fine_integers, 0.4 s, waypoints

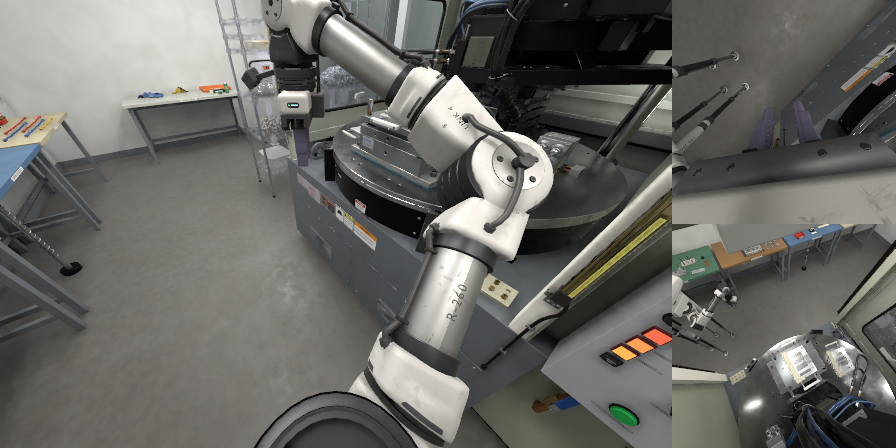R 696 65 497, 0 0 -100, 100 -2 0, 28. Base. Head 0 40. Camera 254 0 686, 77 0 -64, 0 -100 0
69626,6511,49738,22369,22019,20,2776,0,0,0,0,6976

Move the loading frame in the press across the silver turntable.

69682,6550,49696,22369,22019,2,2776,6794,4826,-883,-3,6976
